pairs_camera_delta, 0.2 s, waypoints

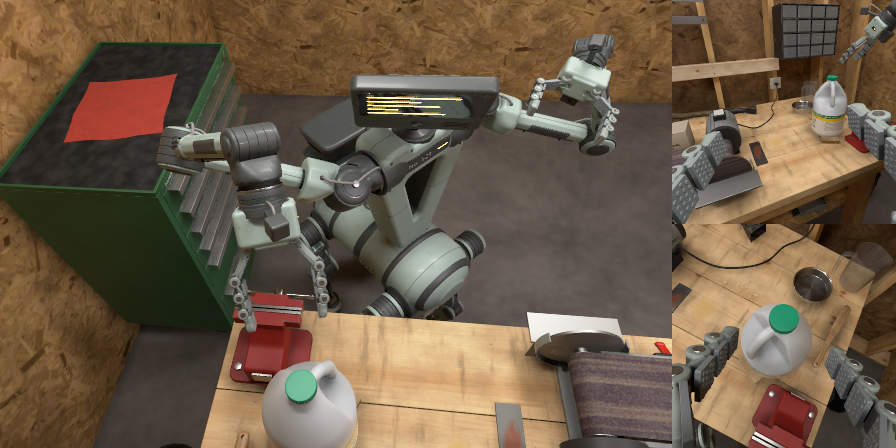R -71 129 635, 17 96 22, -98 18 -7, 90. L 418 -178 809, -47 76 -45, -88 -45 17, 116. Camera 1780, -6 -60 -80

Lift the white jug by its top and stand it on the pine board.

R: position x=-2 y=-10 z=-3 rotation rx=+0.3 ry=+0.0 rz=+0.0 | L: position x=+0 y=+0 z=+0
